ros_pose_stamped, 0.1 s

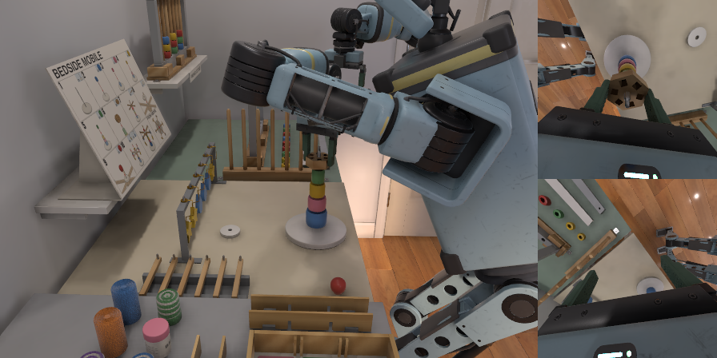R 404 -298 322, 0 0 -100, -100 3 0, 110. L 349 41 226, 0 0 -100, 100 -9 0, 57. Base. Camera 6 1000 653, 41 -80 -43, -89 -45 -1
right_pose: {position: {x: 0.4044, y: -0.2975, z: 0.3224}, orientation: {x: -0.696, y: 0.718, z: -0.001, w: 0.002}}
right_gripper: {position: 0.1100}
left_pose: {position: {x: 0.3488, y: 0.0414, z: 0.2258}, orientation: {x: 0.740, y: 0.673, z: -0.001, w: 0.000}}
left_gripper: {position: 0.0575}
base: {forward: 0.0000, left: 0.0000, turn_left: 0.000}

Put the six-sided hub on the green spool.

right_pose: {position: {x: 0.4041, y: -0.2975, z: 0.3224}, orientation: {x: -0.696, y: 0.718, z: -0.001, w: 0.001}}
left_pose: {position: {x: 0.3488, y: 0.0414, z: 0.2178}, orientation: {x: 0.740, y: 0.673, z: -0.001, w: 0.001}}
left_gripper: {position: 0.0475}
base: {forward: -0.0003, left: 0.0000, turn_left: 0.000}
